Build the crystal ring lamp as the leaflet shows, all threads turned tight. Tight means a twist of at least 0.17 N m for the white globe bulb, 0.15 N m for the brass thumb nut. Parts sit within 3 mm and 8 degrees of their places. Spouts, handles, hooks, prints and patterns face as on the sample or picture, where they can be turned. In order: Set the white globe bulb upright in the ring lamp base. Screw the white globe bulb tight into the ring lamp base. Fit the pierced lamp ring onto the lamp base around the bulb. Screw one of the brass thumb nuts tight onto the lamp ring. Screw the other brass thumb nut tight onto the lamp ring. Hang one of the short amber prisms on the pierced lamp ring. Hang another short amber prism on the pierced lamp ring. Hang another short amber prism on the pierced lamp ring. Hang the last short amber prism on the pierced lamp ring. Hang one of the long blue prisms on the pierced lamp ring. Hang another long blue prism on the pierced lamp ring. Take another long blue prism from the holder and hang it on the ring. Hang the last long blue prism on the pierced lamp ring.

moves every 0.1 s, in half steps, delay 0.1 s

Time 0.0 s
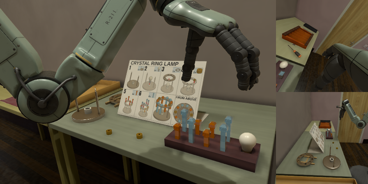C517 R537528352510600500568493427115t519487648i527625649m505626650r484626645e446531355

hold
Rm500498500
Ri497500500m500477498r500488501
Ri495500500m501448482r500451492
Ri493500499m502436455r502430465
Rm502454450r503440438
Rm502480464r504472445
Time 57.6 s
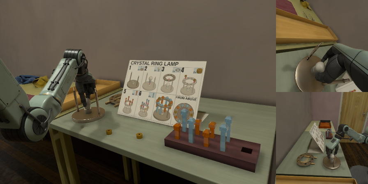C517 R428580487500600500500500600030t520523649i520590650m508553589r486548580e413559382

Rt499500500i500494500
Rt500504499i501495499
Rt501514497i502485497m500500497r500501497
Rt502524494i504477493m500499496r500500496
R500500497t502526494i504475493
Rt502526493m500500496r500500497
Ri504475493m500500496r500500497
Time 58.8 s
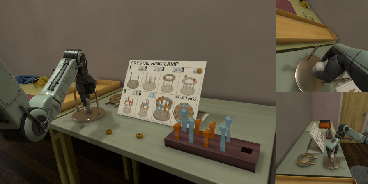C517 R428580487500600500503500600020t520528648i521583650m508552579r486549572e413559381

R501506499500536500500
R503506500500538500500t508525494m500501498r500501498
R504506499499538499500t511525494m500501499r500501498
R506506497499530499500
R504506496499518499500t516525494i502476493r500501499
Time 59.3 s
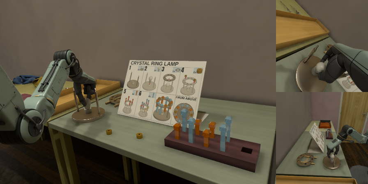C517 R427580487500600501531499595020t511528648i522582650m508553576r486551568e409560380

hold
hold
R500500500500500500500t516526493i502477493
hold
hold
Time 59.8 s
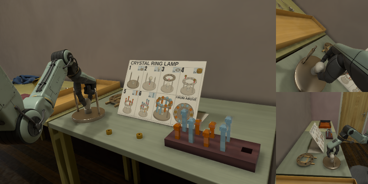C517 R428580487501600501540499592021t512528648i521582650m508554576r486552567e409560380

Rt516526494i502478494
R500500500500500500500
Rt517526493
hold
hold
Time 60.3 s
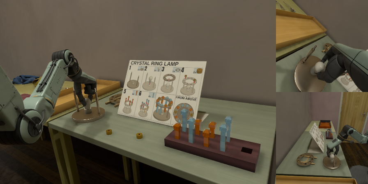C517 R428580487501600501538499593021t514528648i520581650m508554576r486552567e409560380

Rt515526493i503480494
Rt508512498i501490498
Rt499500500i500500501
Rt500499500i500501500
hold
Rt502499500i500500499
Ri500501500
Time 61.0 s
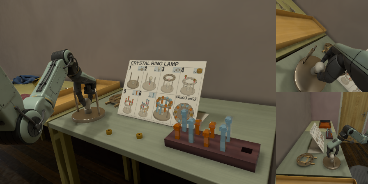C517 R428580487501600501539499592024t514526648i520584650m508554576r486552567e409560380

Rt502495500i499505500m500500501r500499501
Rt504494500i499508500m500499506r500498506
Rt504495500m500500507r500497508
Rt503499500i500503500m500500507r500497508
Rm499500507r500499506
Ri500499500m499499506r500500504
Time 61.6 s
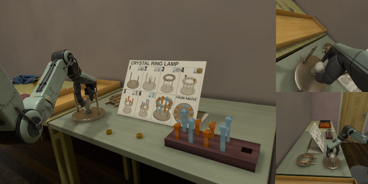C517 R428580487501600501539499592034t518520648i519592650m508554583r486548575e409560380

Rt501501500r500501503
Rr500500502
Rm500500501
R499502499499498501500
R497506497497498503500
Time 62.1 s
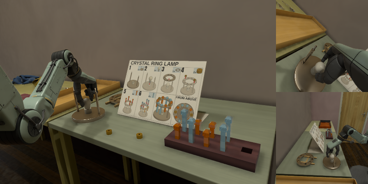C517 R428580487501600501539499592032t519521648i519591650m508552589r486548580e409560380

R497508497497492500500
R499504499499480501500m500500501
R500500500499472501500
R501498501500470500500
R500500500500472500500
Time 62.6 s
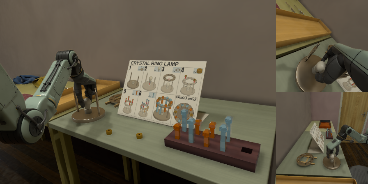C517 R427581487500600499523501597032t519521648i519591650m508552589r486548580e411560380

R500502500501474501500
R500500500501478501500
R500500500500484500500
R500500500500492500500
hold
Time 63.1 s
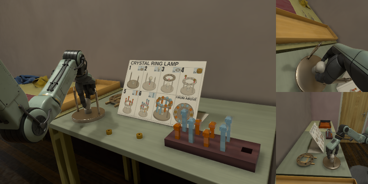C517 R427581487500600499502501600032t519521648i519591650m508552590r486548580e413559381

hold
R501496499500498500500
R503492500t500501500i500499500
R501494501501498499500t500505500i500495500
R500498500t500508500i500492500
R499500499500500500500t500506500i501493500
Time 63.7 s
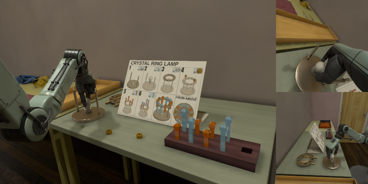C517 R428580487500600500500500600030t519522648i519590650m508552590r486548580e413559381

Rt501505499i501494499m500500499r500500499
R500500500t501513497i502486497m500500497r500500497
Rt502522495i503478494m500500496r500500496
Rt502523495i503477494m500500496
Rt502524494i503476494m500500496r500500497
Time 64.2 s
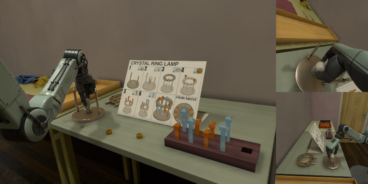C517 R428580487500600500501500600021t520528648i520584649m508552586r486548576e413559381

Rt502524494m500500496r500500497
Rm500500496r500500497
Ri504476493m500500496r500501497
R500502500500502500500m500500496r500501497
R500506500500516500500
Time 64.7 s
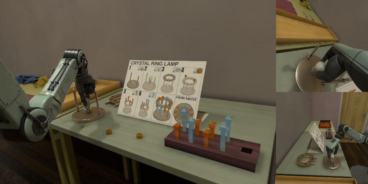C517 R428580487500600500501500600020t519528648i520584650m508552580r486549572e413559381

R500508500500530500500m500501497r500501497
R501508499500534500500
R501508499500536500500t506524494m500501498r500501498
R503508500499538499500t509524494m500501499r500502498
R504508499499536499500
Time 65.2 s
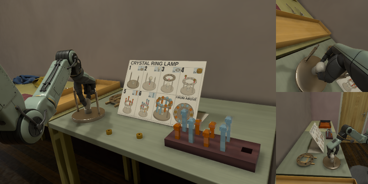C517 R427580487500600501528500596020t512529648i522583650m508553576r486550568e411560380

R506508497500524500500t515524494i501478494
hold
Rt518525494
hold
hold
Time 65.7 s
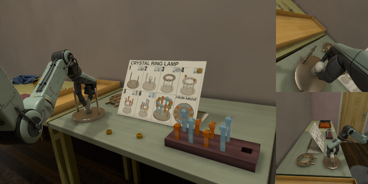C517 R428580487500600501540499592020t513529648i522582649m508554576r486552567e409560380

R499500501500500500500t516525494i501479494
hold
Rt517526493
R499502501
R499500501500500500500
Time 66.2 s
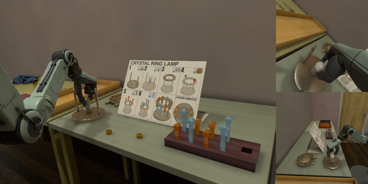C517 R428580487500600501539499592020t514528648i520582649m508554576r486552567e409560380

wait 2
Rt516526493i502481495
Rt515525493
Rt508512498i501491498
Rt499500500i501500500
Rt500499500i500501500
hold
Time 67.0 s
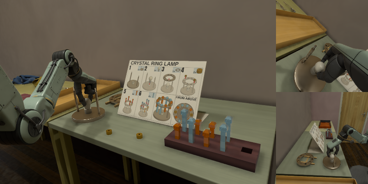C517 R428580487500600501537499593021t515528648i520582649m508554576r486552567e409560380

Rt502499500i499500500
Rt502499500i500501500
Rt502495500i500505500m500500501r500499501
Rt504494500i500508500m500499506r500498506
Rt504495500m500499507r500497508
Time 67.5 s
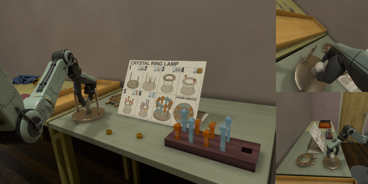C517 R428580487500600501538499592028t515523648i520587649m508554576r486551568e409560380

Rt503499500i500502500m500500507r500497508
Rm500500507r500499506
Rm500500506r500500504
Rm500499505r500500503
hold
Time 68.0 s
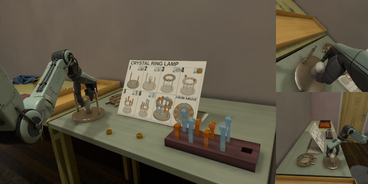C517 R428580487500600501539499592032t519521648i520591650m508553588r486548578e409560380

Rr500500501
R499490499499504501500
R499476499497506500500
R499464499
R499460499
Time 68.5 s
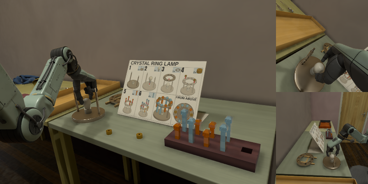C517 R428576487500600500541500591032t519521648i520591650m508552589r486548580e409559382

R500470500
R501486501
R500498500
hold
hold
Rt500499501i500502501m500500502
